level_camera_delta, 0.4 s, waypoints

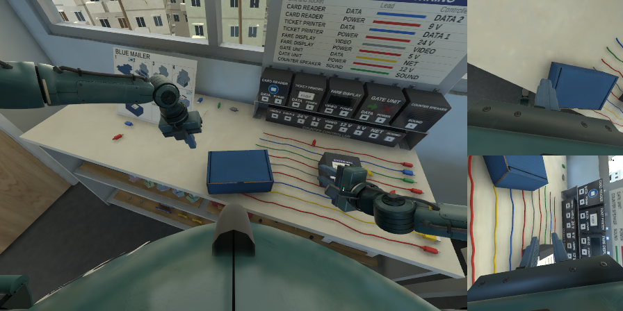R 271 463 319, -21 53 82, -1 -84 54, 26. L -135 442 421, 15 98 11, 99 -16 2, 0. Base. Head 0 50. Camera 1337, 0 77 64, 100 0 0

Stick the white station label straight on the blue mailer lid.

R582532433541493510500 L500500500500500500501 B500500500
